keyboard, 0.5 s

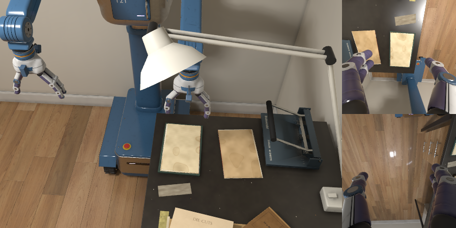R -426 787 828, 0 100 0, 100 0 -7, 126, tips 0 -75 146, 12 74 147, -12 74 147. L 51 843 792, 0 100 -6, -100 0 8, 108, tips 0 63 146, 12 -62 147, -12 -62 147. Camera 1143, 0 73 68, 100 0 0

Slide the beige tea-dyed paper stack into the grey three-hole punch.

R> s1 L> d92 f74 s20 k11 e1 l1 x28 thumb 0 -10 0 index 0 13 0 middle 0 13 0
